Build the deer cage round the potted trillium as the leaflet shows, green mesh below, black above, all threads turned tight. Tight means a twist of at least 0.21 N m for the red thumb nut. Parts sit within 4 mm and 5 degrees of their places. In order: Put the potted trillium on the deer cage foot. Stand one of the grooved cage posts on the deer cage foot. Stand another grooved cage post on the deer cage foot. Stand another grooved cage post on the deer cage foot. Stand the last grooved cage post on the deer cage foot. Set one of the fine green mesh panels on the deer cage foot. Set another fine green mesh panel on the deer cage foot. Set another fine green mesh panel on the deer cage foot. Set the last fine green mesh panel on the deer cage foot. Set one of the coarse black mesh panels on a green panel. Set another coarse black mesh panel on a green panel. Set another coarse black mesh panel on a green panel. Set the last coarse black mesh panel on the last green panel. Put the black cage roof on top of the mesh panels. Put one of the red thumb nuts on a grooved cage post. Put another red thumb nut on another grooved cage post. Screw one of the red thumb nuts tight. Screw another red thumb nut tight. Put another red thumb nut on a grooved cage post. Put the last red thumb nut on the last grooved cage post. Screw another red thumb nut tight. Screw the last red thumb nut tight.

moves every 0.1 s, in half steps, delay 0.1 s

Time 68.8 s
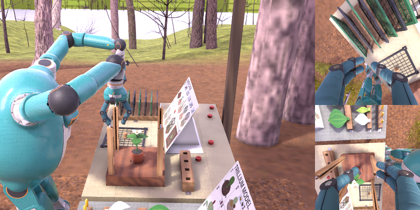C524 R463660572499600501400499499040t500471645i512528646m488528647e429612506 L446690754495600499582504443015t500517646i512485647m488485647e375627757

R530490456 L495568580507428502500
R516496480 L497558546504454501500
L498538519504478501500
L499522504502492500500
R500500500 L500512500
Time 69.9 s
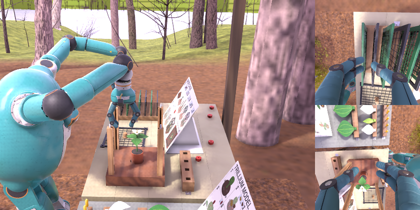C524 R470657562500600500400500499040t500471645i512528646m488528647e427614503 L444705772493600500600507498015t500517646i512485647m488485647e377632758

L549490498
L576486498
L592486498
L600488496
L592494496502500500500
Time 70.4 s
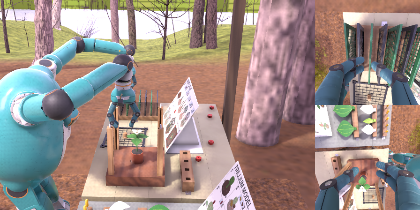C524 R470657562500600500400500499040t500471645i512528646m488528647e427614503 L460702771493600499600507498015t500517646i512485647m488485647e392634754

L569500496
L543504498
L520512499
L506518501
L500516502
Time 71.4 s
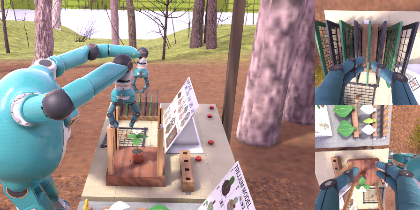C524 R470657562500600500400500499040t500471645i512528646m488528647e427614503 L476705771493600500600507498015t500517646i512485647m488485647e410641746

hold
hold
L500516500500498500500
L500534502
L500540502
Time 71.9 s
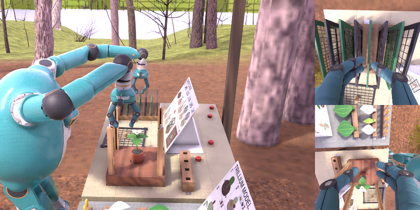C524 R470657562500600500400500499040t500471645i512528646m488528647e427614503 L476708771493600500600507499015t500517646i512485647m488485647e410641746

L500534502
L500520500
hold
hold
Lt500495500i500505500m500504500
Lm500505500
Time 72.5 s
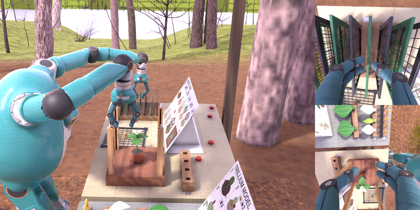C524 R470657562500600500400500499040t500471645i512528646m488528647e427614503 L476714771493600500600507499015t500517646i512485647m488485647e411645746

Lt500494500i500505500m500505500
Lt500494500i500506500m500505500
Lt500495500i500506500m500505500
Lt500499500i500501500m500503500
L500502500t500489495i500508496m500508497
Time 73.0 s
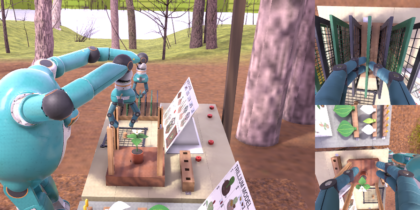C524 R470657562500600500400500499040t500471645i512528646m488528647e427614503 L476714771493600500600507499003t500510647i512491648m488490647e411645746

Lt500479488i500516491m500515492
Lt500472482i500522488m500521488
hold
Lm500521489
Lt500474484i500522489
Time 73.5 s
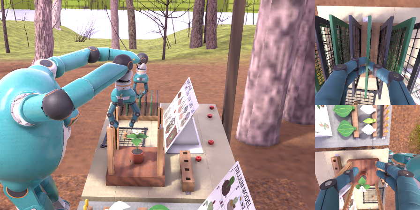C524 R470657562500600500400500499040t500471645i512528646m488528647e427614503 L476714771493600500600507499000t500508645i512492646m488492646e411645746

hold
L500494500
L500472500
L500452498
L500448490
L499454478
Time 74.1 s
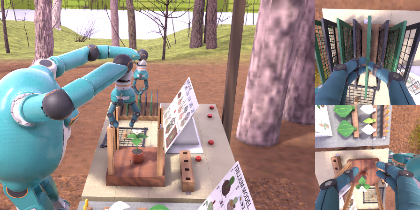C524 R470657562500600500400500499040t500471645i512528646m488528647e427614503 L476707771493600500600507499000t500508645i512492646m488492646e410642746

L498458443
L499462410e480464509
L499466387e486464503
R500500498 L496472375
L492478372499500502500
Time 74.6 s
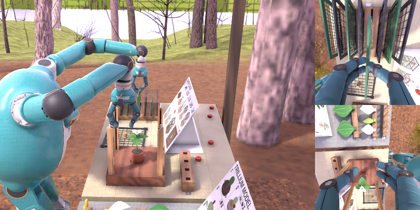C524 R470657562500600500400500499040t500471645i512528646m488528647e427614503 L476697749494600501600506499000t500508645i512492646m488492646e406634748

L486486374
L479492373
L472494375
L462498379e512486489
Re496494501 L457500389e512486489
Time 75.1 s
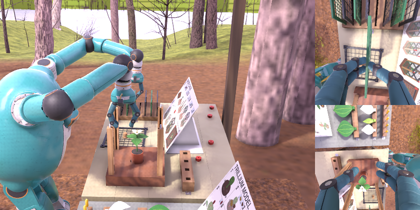C524 R470657562500600500400500499040t500471645i512528646m488528647e427614503 L470694714493600501600507499000t500508645i512492646m488492646e407630746

L457504418e508492492
L466502446
L482500476
L494502493
hold
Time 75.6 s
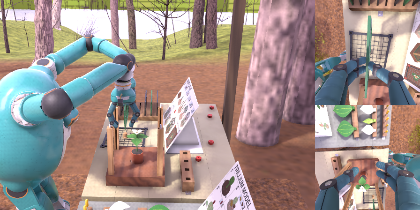C524 R470657562500600500400500499040t500471645i512528646m488528647e426613503 L462695698493600501600507499000t500508645i512492646m488492646e409627744

hold
hold
hold
B501500496
B503501484
B506502468
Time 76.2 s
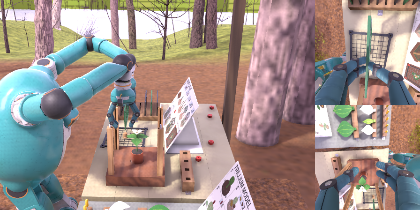C524 R470657561500600500400500500040t500471645i512528646m488528647e426613503 L463695697493600500600507498000t500508645i512492646m488492646e409627744

B508502453
B510502441
B512502435
B512502435
B511502440
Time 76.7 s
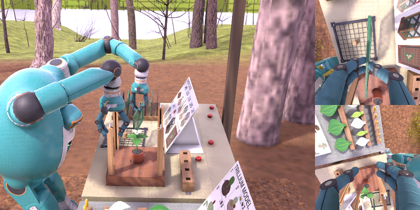C524 R461657542500600500402500521040t500471645i512528646m488528647e407613495 L481695677493600502597507477000t500508645i512492646m488492646e436627735

B509502449
B506502461
B503501477
hold
hold
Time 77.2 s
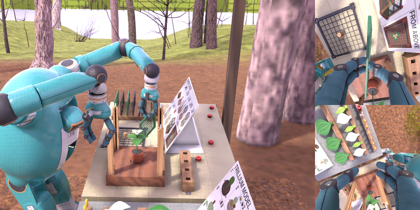C524 R452657530500600500406500535040t500471645i512528646m488528647e389613491 L492695660494600503593507463000t500508645i512492646m488492646e459627722

hold
hold
hold
E504495
E520474
E545443
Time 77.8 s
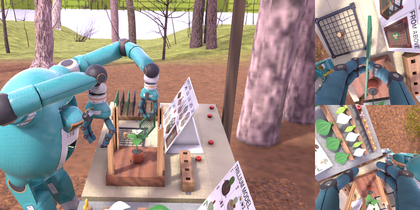C524 R452657531500600500406500535040t500471645i512528646m488528647e390613491 L492695660494600503593507463000t500508645i512492646m488492646e459627723

E571411
Lt500475485i500522488m500522488 E588389
E592386
E580400
E556431
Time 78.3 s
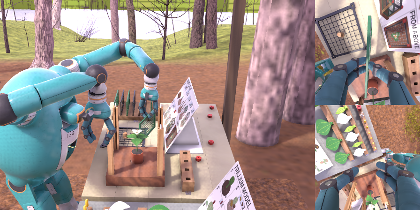C524 R452657531500600500406500535040t500471645i512528646m488528647e390613491 L492695660494600503593507463000t500508645i512492646m488492646e459627723

hold
hold
hold
hold
hold
hold
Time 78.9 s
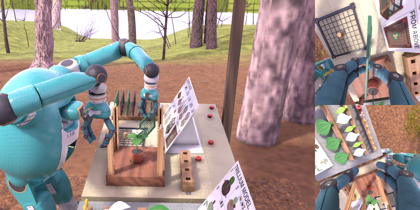C524 R452657531500600500406500535040t500471645i512528646m488528647e390613491 L492695660494600503593507463000t500508645i512492646m488492646e459627723

L500496498
L502474492500498500500
L505448482500494500500
L507420472500490500500
L509400466500488502500
L510390458500486502500
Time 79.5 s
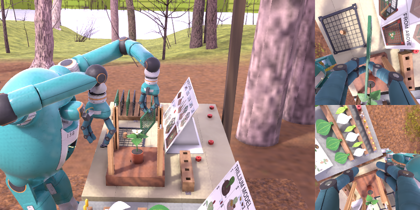C524 R452657531500600500406500535040t500471645i512528646m488528647e390613491 L493684657494600502594507467000t500508645i512492646m488492646e460624720

L512392451500484502500
L516396443502482502500e511452433
L519400437502482500500
L523408427500482500500
L526414419500482502500
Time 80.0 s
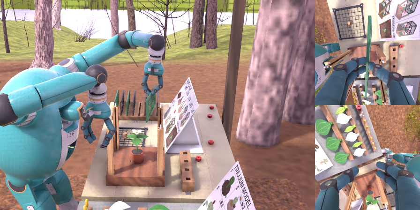C524 R452658531500600500406500535040t500471645i512528646m488528647e390614491 L497655643492600502598508482000t500508645i512492646m488492646e463612703

L530432413500484502500e501462380
L536444408500486500500e492468368
L536460418500488498500e490486372
L535484432502492498500
L524498459500496498500
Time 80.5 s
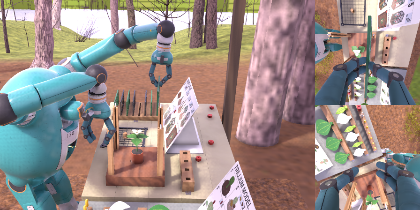C524 R452658530500600500406500535040t500471645i512528646m488528647e390613491 L505637619490599500599510497000t500508645i512492646m488492646e463604670

L511508483
L506510498
L502508502
L502506500500498500500
hold
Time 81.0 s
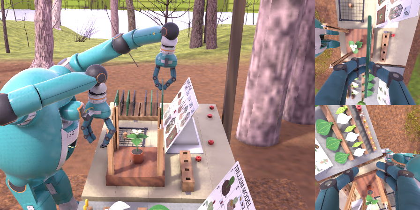C524 R452657531500600500406500535040t500471645i512528646m488528647e389613491 L508638614490600500600510498000t500508645i512492646m488492646e462606660

hold
hold
hold
L494512498502500500500
L490524492504500500500
L492528490508500500500
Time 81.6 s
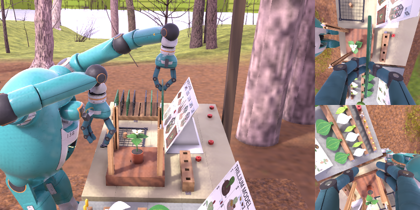C524 R452657531500600500406500535040t500471645i512528646m488528647e389613491 L508640613490600501600510499000t500508645i512492646m488492646e462607661

L494526490512500499500
L498522492
L500518498
L500512500
L500508498
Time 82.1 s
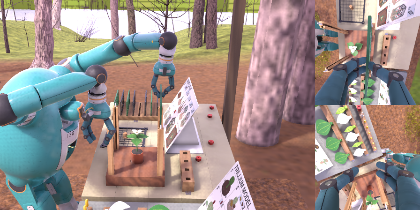C524 R452657530500600500406500535040t500471645i512528646m488528647e389613491 L507646611491599507600509500000t500508645i512492646m488492646e463609660

L500508502494500500500
L500510508490500500500
L501508512492500500500
L498504510494500500500
hold
